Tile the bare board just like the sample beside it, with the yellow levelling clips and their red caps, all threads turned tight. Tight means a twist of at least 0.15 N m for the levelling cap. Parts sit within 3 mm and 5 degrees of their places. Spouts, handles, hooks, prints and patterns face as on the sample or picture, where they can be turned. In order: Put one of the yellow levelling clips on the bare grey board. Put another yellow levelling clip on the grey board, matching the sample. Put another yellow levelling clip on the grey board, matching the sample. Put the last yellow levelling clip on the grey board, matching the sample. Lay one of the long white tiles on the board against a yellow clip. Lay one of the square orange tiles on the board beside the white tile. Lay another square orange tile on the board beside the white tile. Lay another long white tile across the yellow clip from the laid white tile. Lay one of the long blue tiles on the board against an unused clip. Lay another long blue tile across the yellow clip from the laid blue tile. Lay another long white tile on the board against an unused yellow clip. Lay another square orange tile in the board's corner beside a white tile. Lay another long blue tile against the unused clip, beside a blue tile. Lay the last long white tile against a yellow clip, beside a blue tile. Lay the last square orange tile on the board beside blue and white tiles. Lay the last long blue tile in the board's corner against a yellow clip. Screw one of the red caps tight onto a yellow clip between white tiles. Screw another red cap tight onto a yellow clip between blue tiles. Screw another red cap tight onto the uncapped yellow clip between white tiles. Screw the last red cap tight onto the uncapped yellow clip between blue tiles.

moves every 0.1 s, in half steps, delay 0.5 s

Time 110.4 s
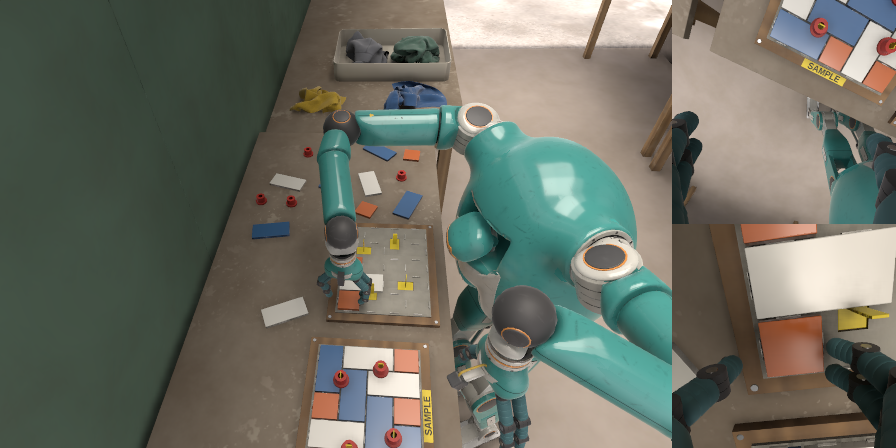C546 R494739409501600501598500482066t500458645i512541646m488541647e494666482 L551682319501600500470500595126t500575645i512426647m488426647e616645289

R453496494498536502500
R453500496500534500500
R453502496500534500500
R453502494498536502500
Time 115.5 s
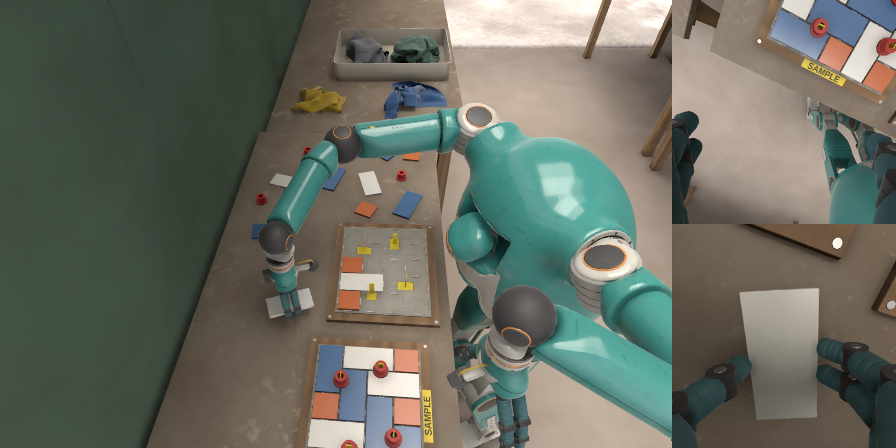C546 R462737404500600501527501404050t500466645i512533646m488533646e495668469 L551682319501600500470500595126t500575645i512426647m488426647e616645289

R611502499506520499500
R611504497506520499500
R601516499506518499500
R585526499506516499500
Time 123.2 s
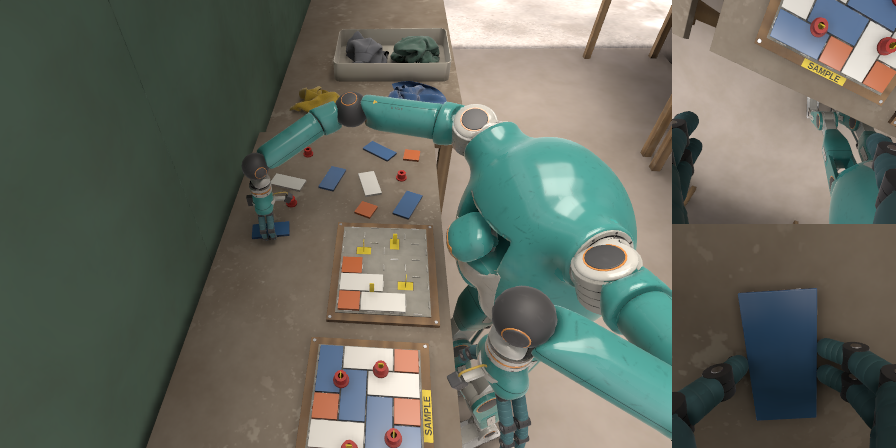C546 R437749477501600499508499400053t500463645i512533647m488533646e501670511 L551682319501600500470500595126t500575645i512426647m488426647e615645289

Rt500510498m500493499
Ri500493499
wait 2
R502488500500494500500
R506470499500486500500
R518452496498476500500
R533450492500468500500
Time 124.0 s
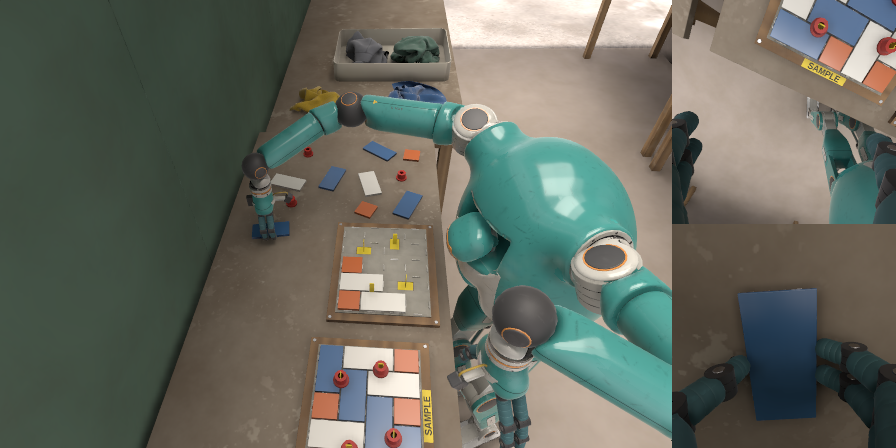C546 R437749477501600498508498400050t500465645i512532646m488532646e501670511 L551682319501600500470500595126t500575645i512426647m488426647e616645289

R547458490500464500500e518464532
R555470487500464498500e520468532
R561480486500464498500
R562486484500462500500
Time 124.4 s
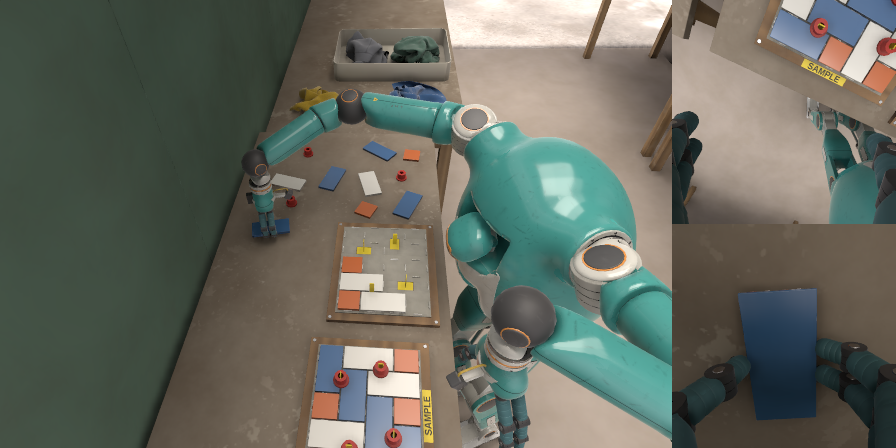C546 R438745477501600498515498401050t500465645i512532646m488532646e501669512 L551682319501600500470500595126t500575645i512426647m488426647e615645289

R562488484500462500500
R563492486500464498500
R565494485500464498500
R563496486500464500500
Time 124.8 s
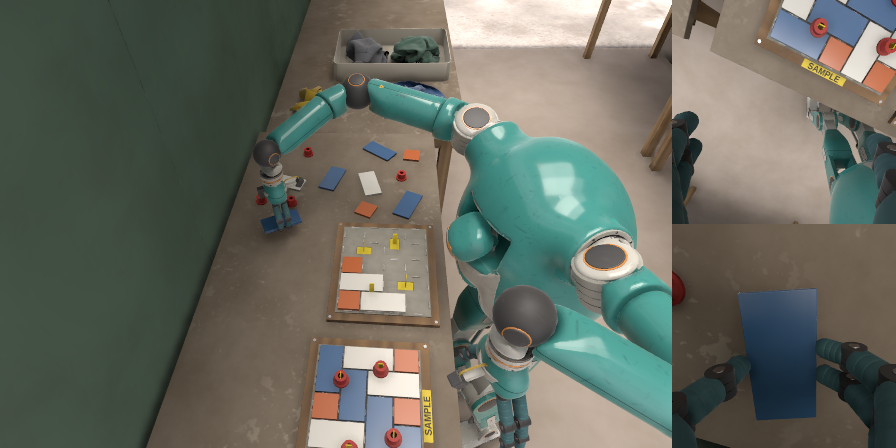C546 R449737474501600499541498409050t500465645i512532646m488532646e505662519 L551682319501600500470500595126t500575645i512426647m488426647e616645289

R562498484500464500500
R564500483500464498500
R564500483500462500500e512488513
R562502484500462500500e509490509
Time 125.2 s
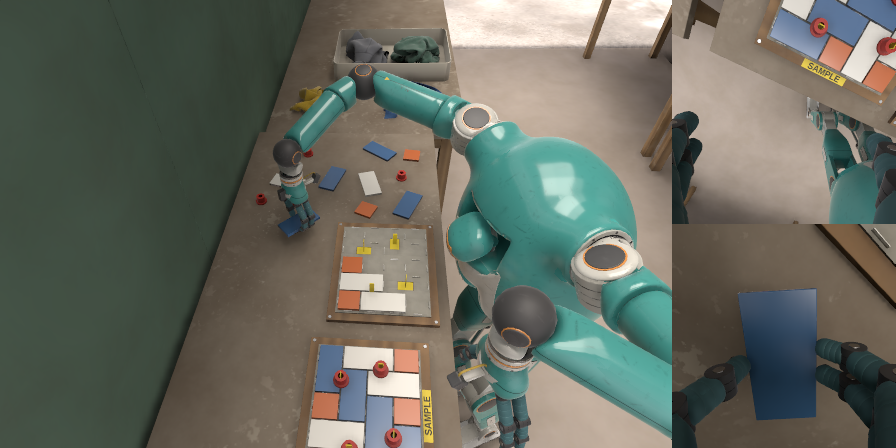C546 R463734471501600499565499424050t500465645i512532646m488532646e510659526 L551682319501600500470500595126t500575645i512426647m488426647e616645289

R563504486500464498500e509494509
R563506486500464498500
R563510486500464500500
R561518486500464500500
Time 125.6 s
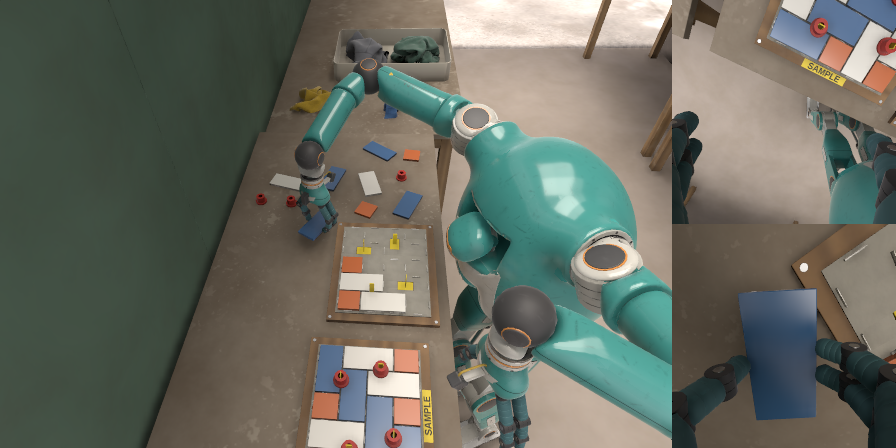C546 R477734468501600500583499445050t500465645i512532646m488532646e513657530 L551682319501600500470500595126t500575645i512426647m488426647e616645289

R547524488500470498500
R531530492500476498500
R516522496
R506508497498496500500
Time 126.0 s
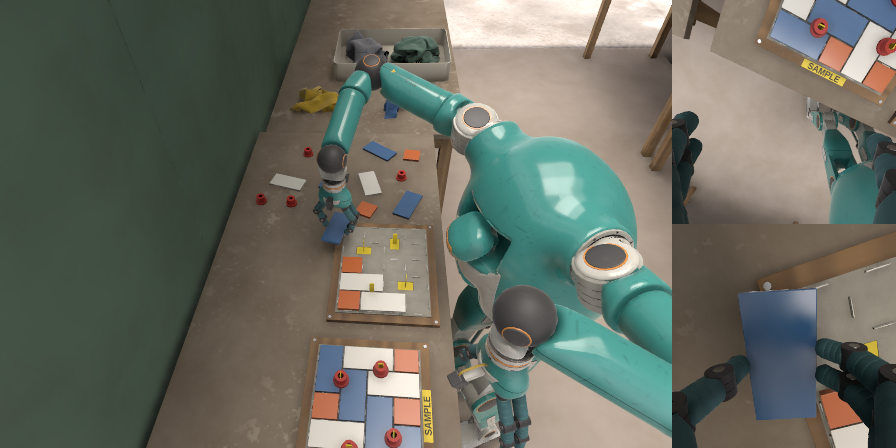C546 R491735464501600500595499470050t500465645i512532646m488532646e515655532 L551682319501600500470500595126t500575645i512426647m488426647e616645289

hold
R500498500500500500500
hold
R501502494
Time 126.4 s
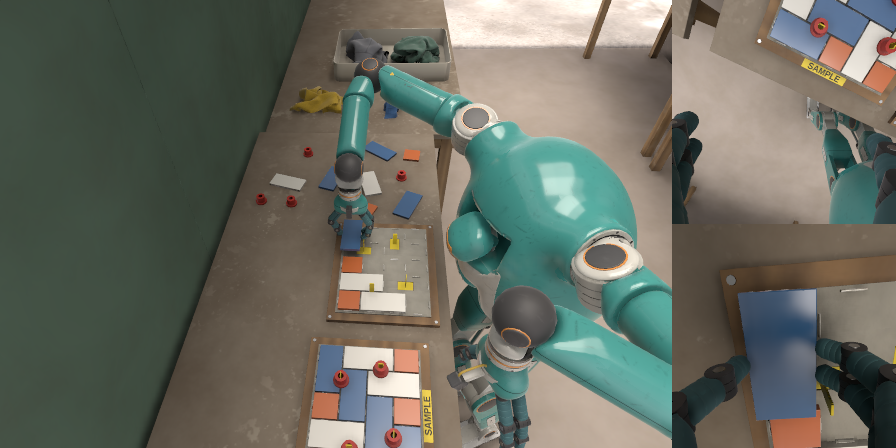C546 R500740462501600500600499490050t500465645i512532646m488532646e515658532 L551682319501600500470500595126t500575645i512426647m488426647e616645289

R502508488
R503512490
R503512496
R502510500
R502508502
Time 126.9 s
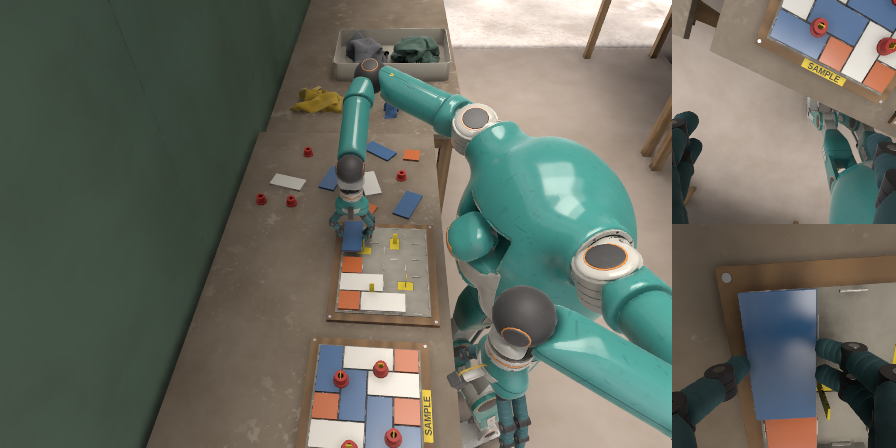C546 R500741462501600500600499491050t500465645i512532646m488532646e515658532 L551682319501600500470500595126t500575645i512426647m488426647e616645289

R500506500
hold
R500502500
hold
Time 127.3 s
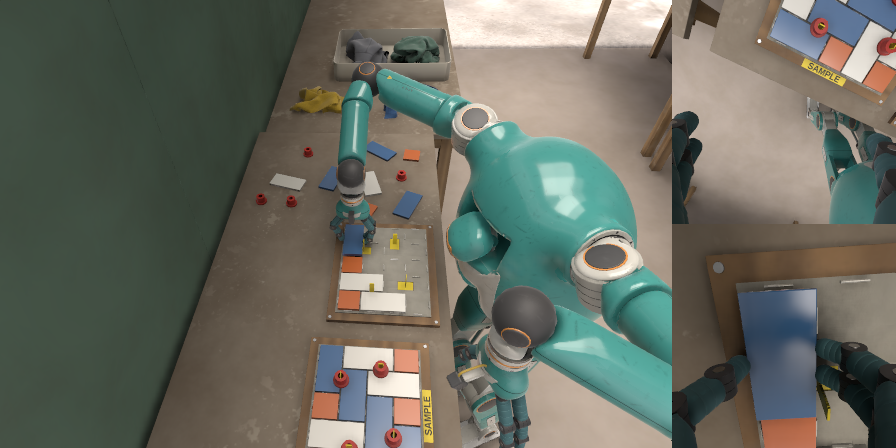C546 R501743460501600500600499491050t500465645i512532646m488532646e513660530 L551682319501600500470500595126t500575645i512426647m488426647e616645289

hold
hold
R500498500t500505500i500496500m500497500
Rt500499500i500499500m500499500
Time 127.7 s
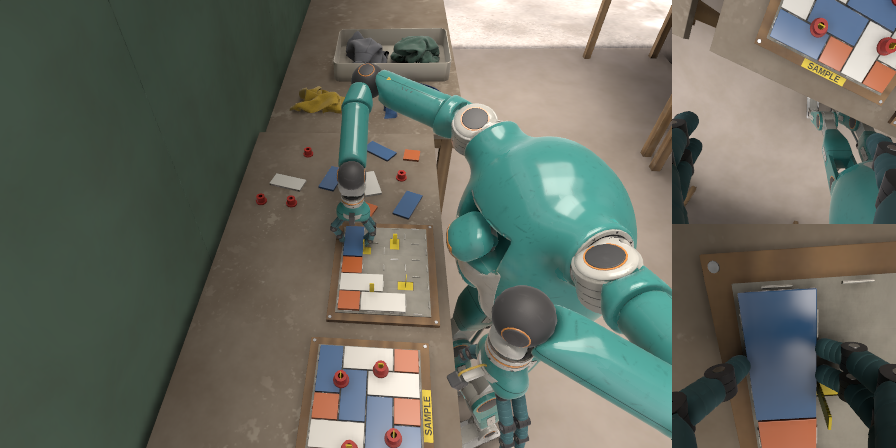C546 R501744460501600500600499491050t500465645i512532646m488532646e513661530 L551682319501600500470500595126t500575645i512426647m488426647e616645289

R500496500t500498500i500501500m500501500
Rt500497500i500503500m500503500
R500494500t500497500i500504500m500504500
R500490502t500495500i500508500m500508500
R496480515500502500500
R493474535500504500500
R486478564500508500500
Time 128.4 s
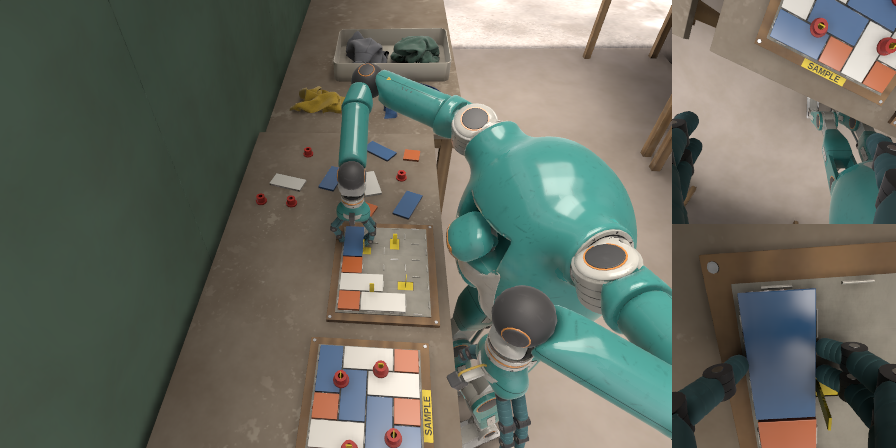C546 R501744460501600500600499491053t500463645i512533647m488533647e513660530 L551682319501600500470500595126t500575645i512426647m488426647e616645289

R482488589500510500500
R477494602500510498500
R476496606500512500500
R476498606500512500500
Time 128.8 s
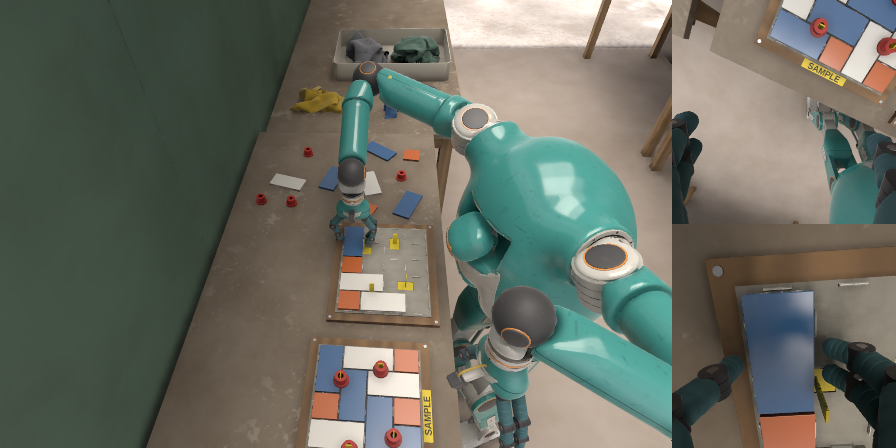C546 R500742461501600500600499490063t500459645i512539647m488539647e514659531 L551682319501600500470500595126t500575645i512426647m488426647e616645289

R478498606502512500500
R478500606502512500500
R476502606500512500500
R476504608500512500500
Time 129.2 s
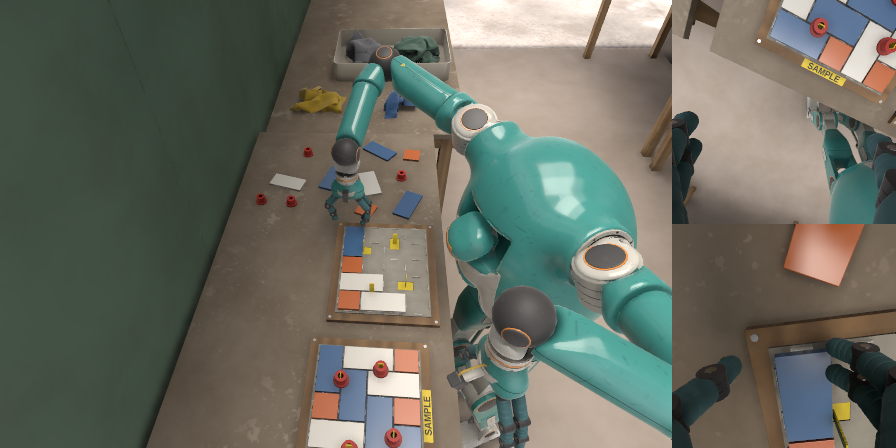C546 R496738479501600499599499484066t500458645i512541647m488541647e527654542 L551682319501600500470500595126t500575645i512426647m488426647e616645289

R478504606500512500500
R478506596500510500500
R479510586502510500500
R485518567502508502500
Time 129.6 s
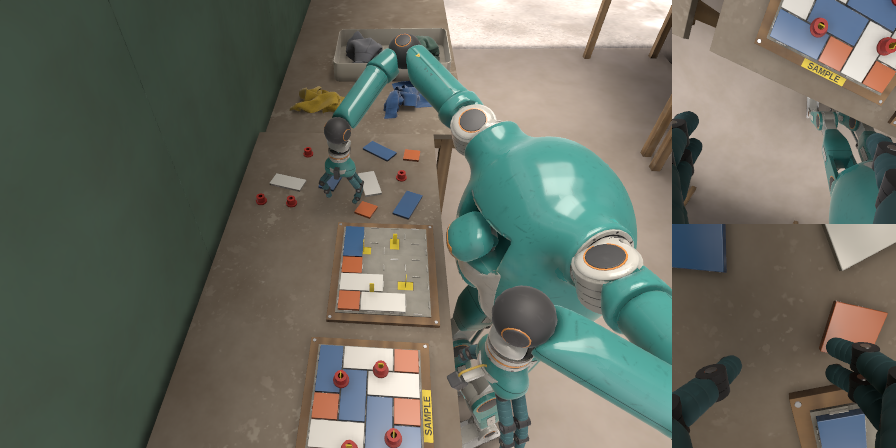C546 R491738502501600500597499475066t500458645i512541647m488541647e540649550 L551682319501600500470500595126t500575645i512426647m488426647e616645289

R490520546500506502500
R495514523
hold
R500500500502500500500
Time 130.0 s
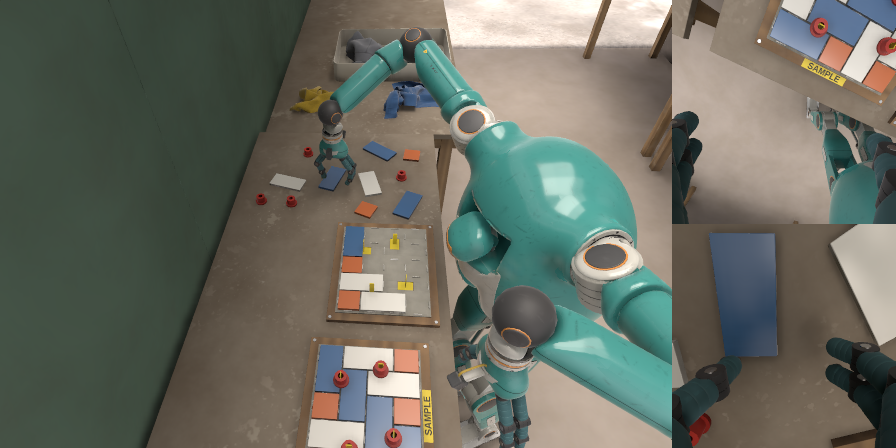C546 R486739524501600499594498467066t500458645i512541647m488541647e547647552 L551682319501600500470500595126t500575645i512426647m488426647e616645289

R500500500
Rt500501500i500499500m500499500
R498510500498500500500t500505500i500497500m500497500
R496522501496498499500t500501500i500499500m500499500
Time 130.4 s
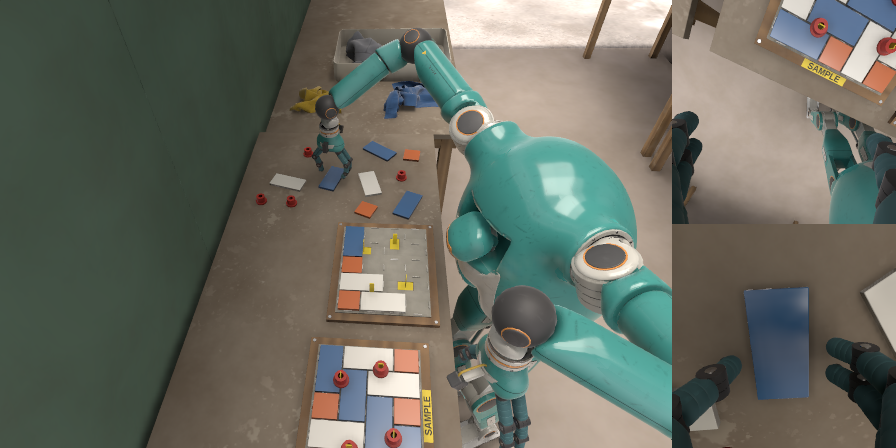C546 R483743535501600499593499462066t500458645i512541647m488541647e547648552 L551682319501600500470500595126t500575645i512426647m488426647e616645289

R496528501t500504500i500497500m500497500
R498526500t500499500i500500499m500499500
R500520500i500501500m500501500
R500514500i500501500m500501500
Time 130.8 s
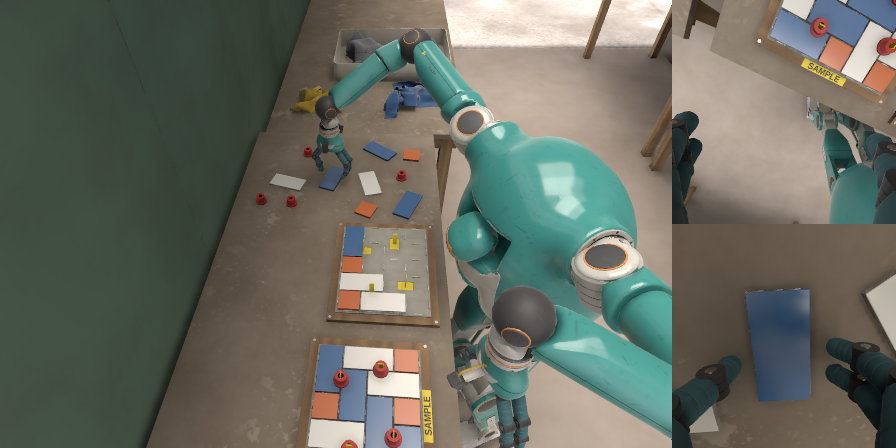C546 R483743535501600500593499462066t500458645i512541647m488541647e546648552 L551682319501600500470500595126t500575645i512426647m488426647e616645289

hold
hold
hold
Rt500504500i500496500m500496500
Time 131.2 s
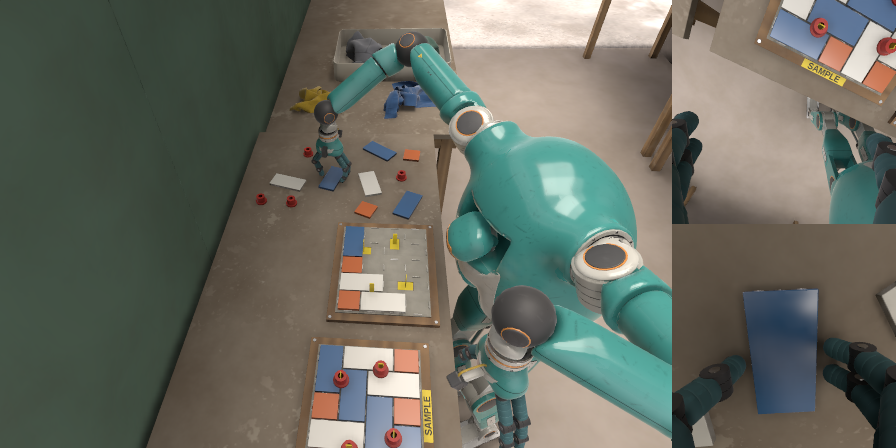C546 R483748535502600498593497463060t500461645i512538647m488539647e544650552 L551682319501600500470500595126t500575645i512426647m488426647e616645289

Rt500505500i500495500m500495500
Rm500495500
Ri500495500m500495500
Rt500505500i500495500m500501500
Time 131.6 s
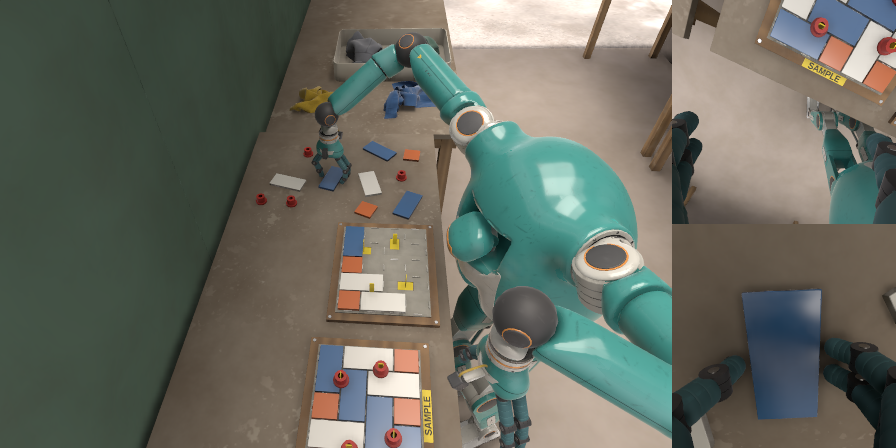C546 R483749535501600498593499463062t500461645i512539647m488539647e543650552 L551682319501600500470500595126t500575645i512426647m488426647e616645289

Ri500495500m500501500
Ri500495500
Rt500505500i500495500
Rt500501500i500500499
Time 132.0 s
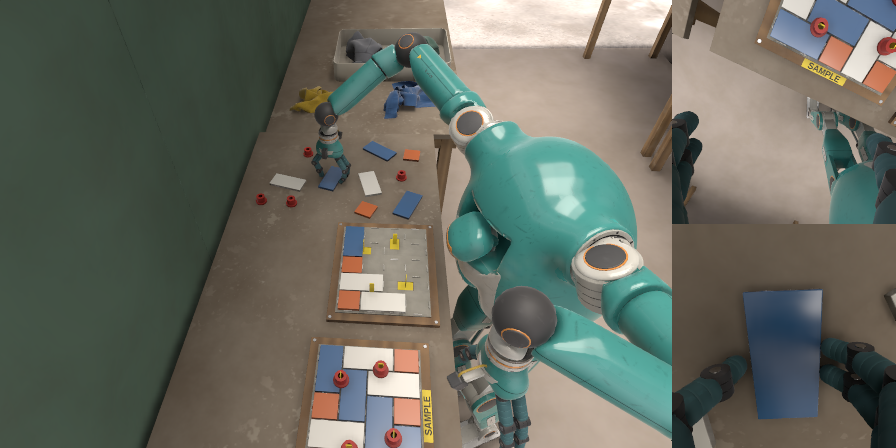C546 R482749535501600498593499463057t500462645i512536647m488536647e543650552 L551682319501600500470500595126t500575645i512426647m488426647e616645289

Rt500503500i500498500m500497500
Rt500507499i500495499m500495499
Rt500509499i500493499m500493499
hold
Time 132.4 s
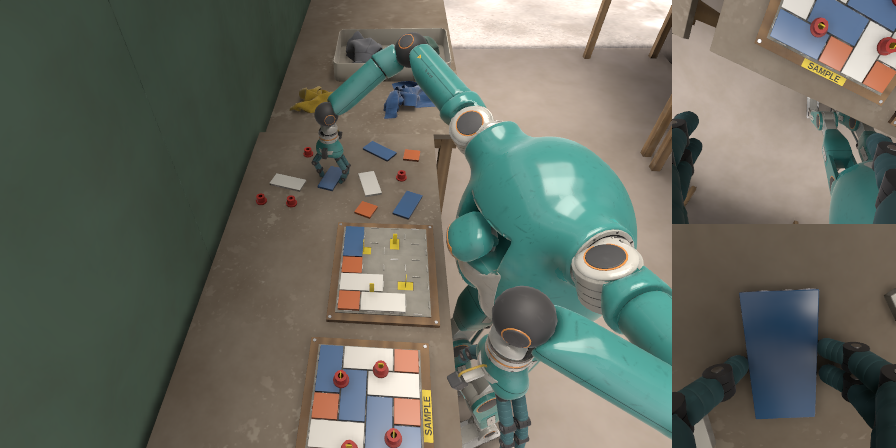C546 R482749535501600498593499463054t500463645i512533647m488536647e543650552 L551682319501600500470500595126t500575645i512426647m488426647e616645289

Rt500510499i500493499m500495500
Ri500493499
Rm500495499
hold
R504502497
R504490497
R503472496
R504448487500496500500
R511434474500494502500
R518434451501494504500
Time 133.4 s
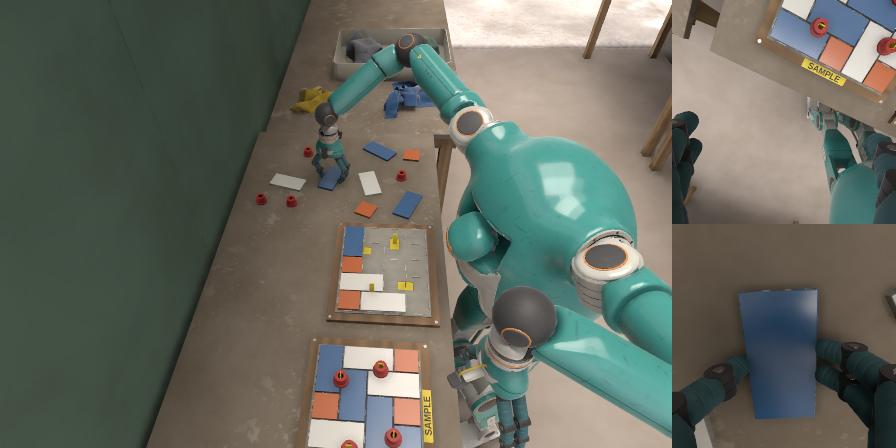C546 R482749535500600498593499463050t500464645i512532646m488532646e543650552 L551682319501600500470500595126t500575645i512426647m488426647e616645289

R525442432503494504500
R529456417502492502500
R532470409500492502500
R536482404500492502500
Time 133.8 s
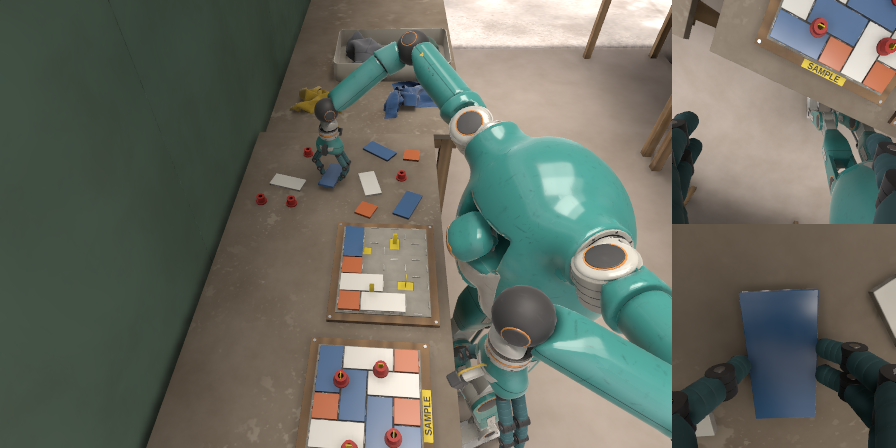C546 R483743534501600498593498464050t500465645i512532646m488532646e546648552 L551682320501600500470500595126t500575645i512426647m488426647e616645289

R535490402501492504500
R535496402501492504500
R535500400501492504500
R533500401500492502500
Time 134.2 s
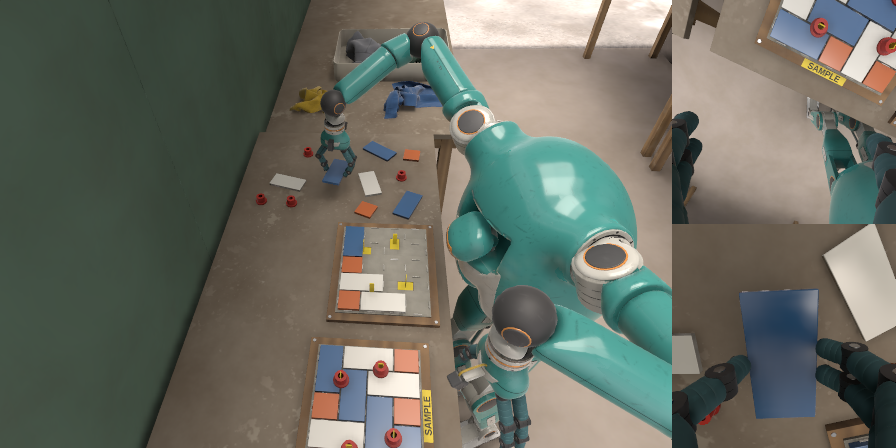C546 R488731521498600500595501469050t500465645i512532646m488532646e551644553 L551682319501600500470500595126t500575645i512426647m488426647e616645289

R533500403500492502500
R535500402501492504500e427524465
R535500402501492504500e419524452
R535500402501492504500
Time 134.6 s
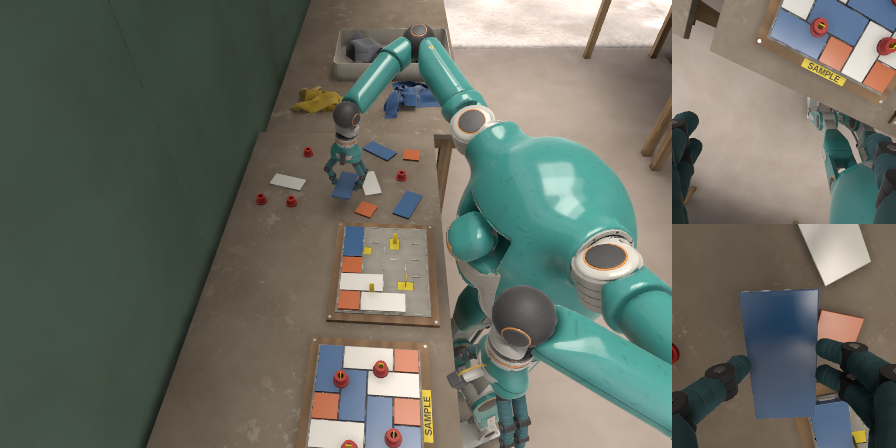C546 R496728500495600500597504475050t500465645i512532646m488532646e547645552 L551682319501600500470500595126t500575645i512426647m488426647e616645289

R535502402500492502500
R535506402500492502500e410560415
R534512405501492504500e415576406
R532528419501492504500
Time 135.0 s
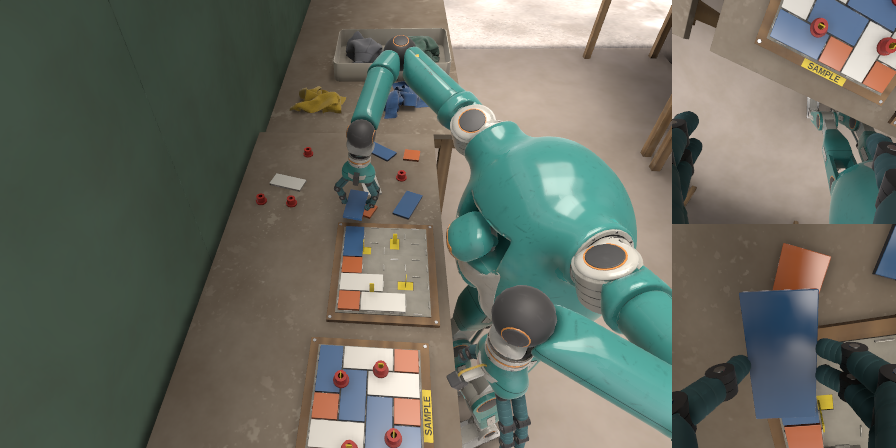C546 R504728478493600501598507481050t500465645i512532646m488532646e533651546 L551682319501600500470500595126t500575645i512426647m488426647e616645289

R524540436500492502500
R513544464500496502500
R506544487500498502500
R504528497
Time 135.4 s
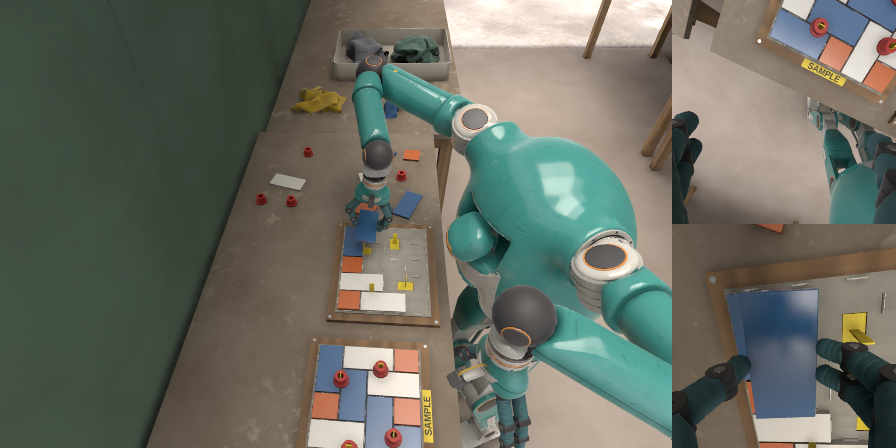C546 R512728457490600501599510487050t500465645i512532646m488532646e513659531 L551682319501600500470500595126t500575645i512426647m488426647e616645289

hold
R500500500
hold
R498500502
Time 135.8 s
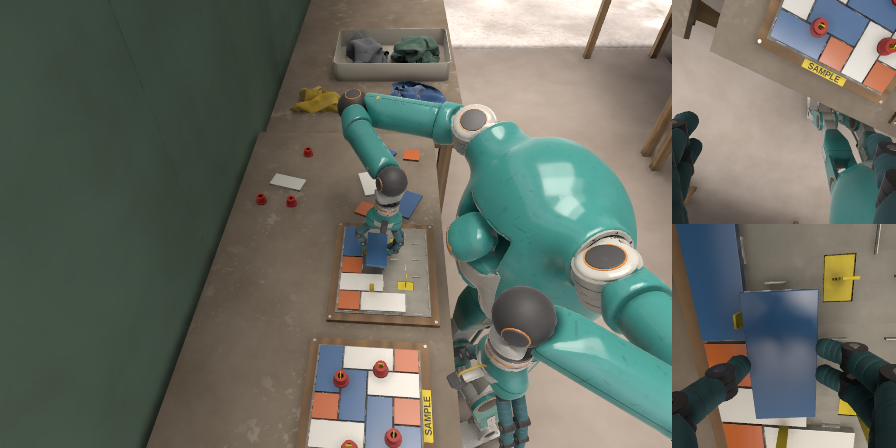C546 R517736443488599501599512492050t500465645i512532646m488532646e502672515 L551682319501600500470500595126t500575645i512426647m488426647e616645289

R493504507
R487506512
R489510510
R494512503
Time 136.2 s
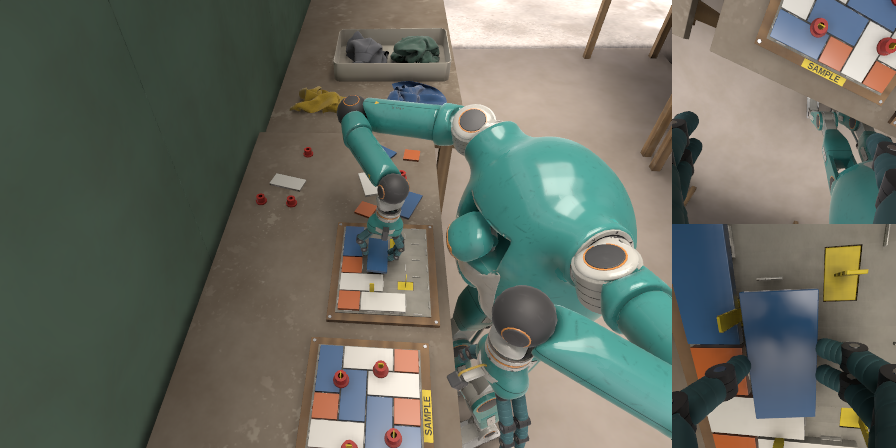C546 R517739443487599501599513492050t500465645i512532646m488532646e502675514 L551682319501600500470500595126t500575645i512426647m488426647e616645289

R498512500
R500508500
R502504500
R502502500
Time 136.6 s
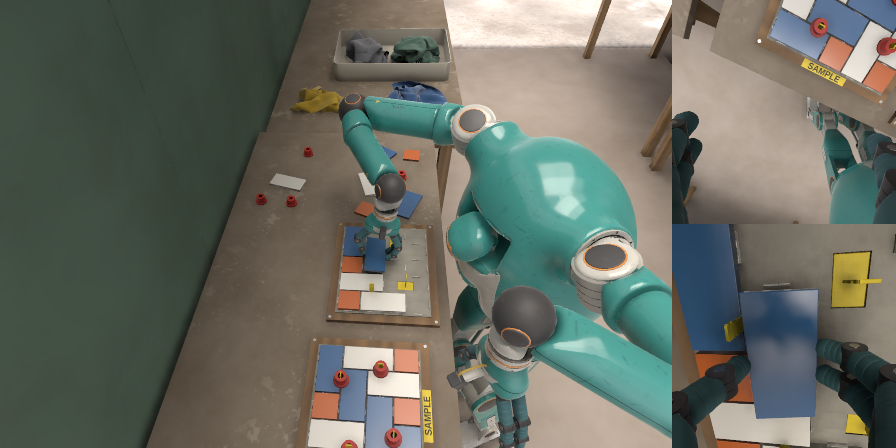C546 R515740445487599501599513492050t500465645i512532646m488532646e503674516 L551682319501600500470500595126t500575645i512426647m488426647e616645289

hold
hold
Rt500507499i500494500m500496500
Rt500503500i500498500m500499500
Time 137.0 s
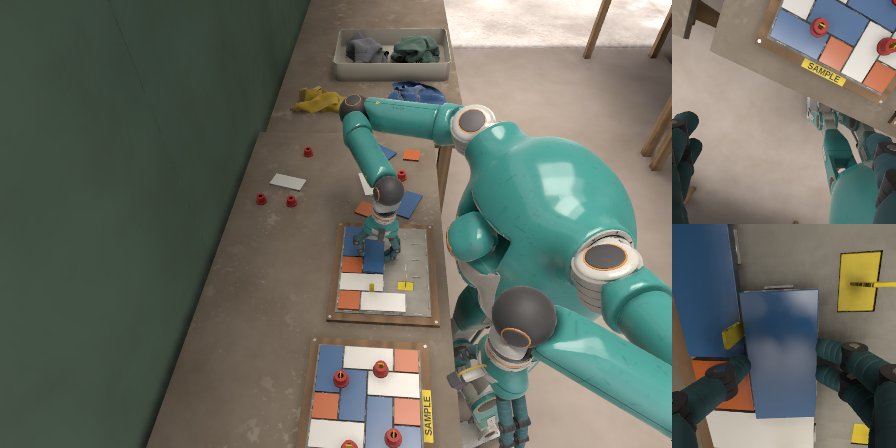C546 R515743445487599501599513492050t500465645i512532646m488532646e504676516 L551682319501600500470500595126t500575645i512426647m488426647e616645289

R500498500t500499500i500501500m500501500
Rt500498500i500502500m500502500
R500494500t500497500i500503500m500504500
R500486500t500493500i500508500m500508500
R495470507500508500500t500495500
